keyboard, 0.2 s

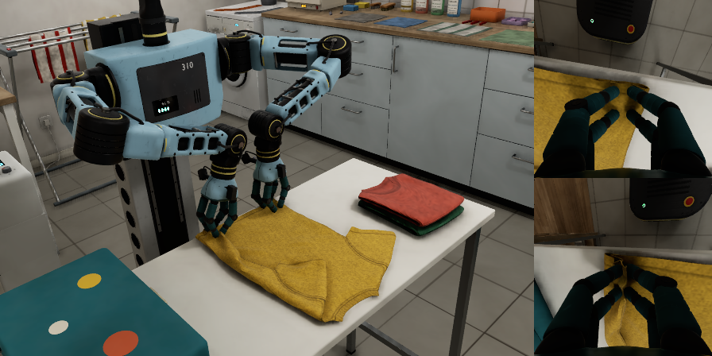R -170 659 1003, -23 95 -20, 72 31 62, 0, tips 18 -6 132, 19 9 132, -19 8 132, -19 -8 132. L -31 671 1125, 0 100 0, 63 0 77, 9, tips 19 13 131, 19 -12 132, -19 -13 131, -19 13 131. Base. Camera 688, -3 47 88, 100 6 0

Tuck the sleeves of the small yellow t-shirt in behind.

L> d1 r2 z10 thumb 0 9 0 index 0 -7 0 middle 0 -8 0 ring 0 8 0
